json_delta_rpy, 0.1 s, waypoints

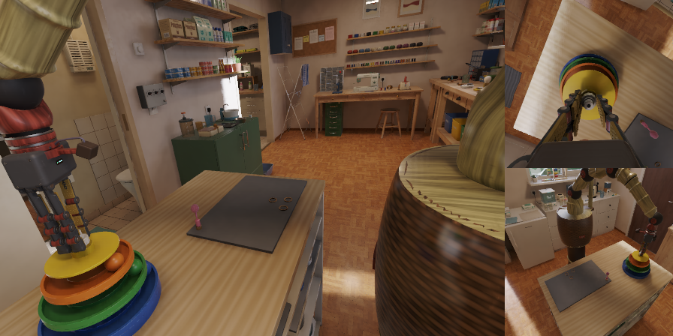R 696 298 192, 0 0 -100, 64 -77 0, 30. Base. Camera 174 428 458, 53 -76 -37, -84 -54 -10

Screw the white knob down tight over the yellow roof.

{"arm": {"position": {"x": -2.9, "y": -0.2, "z": 0.2}, "rotation": {"roll": 0.0, "pitch": -0.1, "yaw": -39.5}, "grip": 0.16}, "base": {"forward": 0.2, "left": -0.4, "turn_left": 0.0}}
